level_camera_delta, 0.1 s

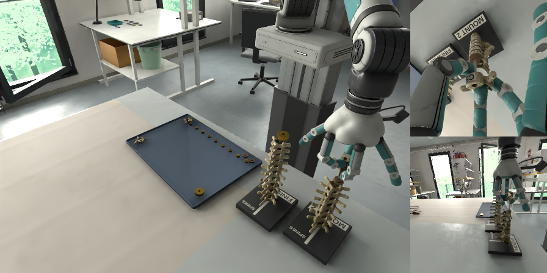R 282 396 424, -1 100 -2, -69 -2 -73, 14, tips 0 -24 146, 100 -32 140, 15 12 145, 2 1 124, -99 -32 140. Base. Camera 626, -1 59 81, 100 2 0

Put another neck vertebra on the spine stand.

R505524505502500500512t500505499i511496491m498505502r482519523l487496490 B500500500
